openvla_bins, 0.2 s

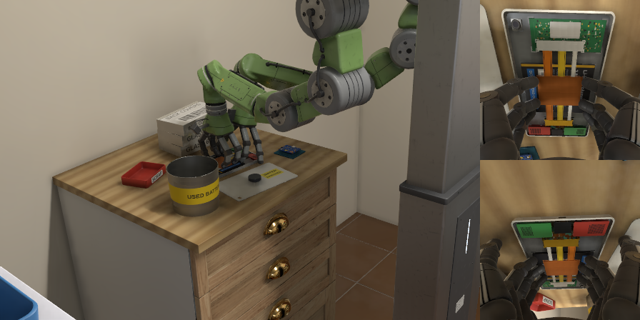R -13 -18 1772, -16 96 23, 64 28 -72, 126, tips 19 -89 138, 18 90 139, -18 48 146, -18 -45 146. L -56 2 1739, 6 91 41, -64 -28 71, 59, tips 18 37 138, 18 -37 138, -18 -37 138, -18 37 138. Base. Camera 1628, -6 -91 -41

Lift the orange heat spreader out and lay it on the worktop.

128 128 128 128 128 128 254 128 128 128 128 128 128 128 128 128 128 128 128 128 130 129 128 128 128 120 128 128 128 128 128 128 128 128 128 128 128 128 128 128 128
